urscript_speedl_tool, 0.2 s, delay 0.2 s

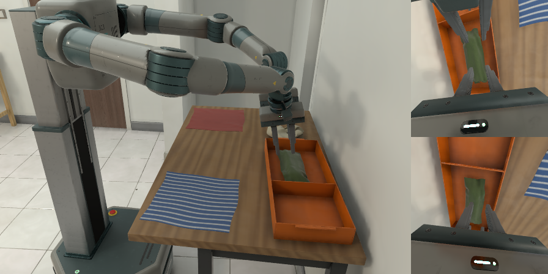R 259 511 918, 22 96 17, -97 19 15, 37. L 273 510 1014, 16 96 -23, -97 20 14, 36. Base. Camera 625, 0 45 89, 100 1 0

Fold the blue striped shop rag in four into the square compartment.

speedl(in_tool([0.112, 0.138, -0.043, -0.10, 0.09, 0.08]), a=5) # right
rq_move(182) # right
speedl(in_tool([0.092, 0.134, -0.004, -0.09, -0.05, 0.00]), a=5) # left
rq_move(184) # left
set_base([0.000, 0.000, 0.00])
